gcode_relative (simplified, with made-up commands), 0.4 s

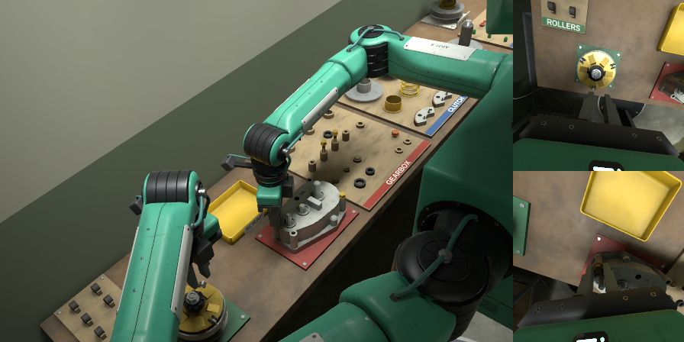R 477 109 81, 0 0 -100, 54 -84 0, 19. L 438 359 175, 0 0 -100, -1 -100 0, 19. Base. Camera -32 628 880, 54 -51 -67, -75 -66 -10

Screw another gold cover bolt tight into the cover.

T1 G91 G1 X0.4 Y-0.8 Z0.1 A0.1 B0.1 C22.3 S0.0
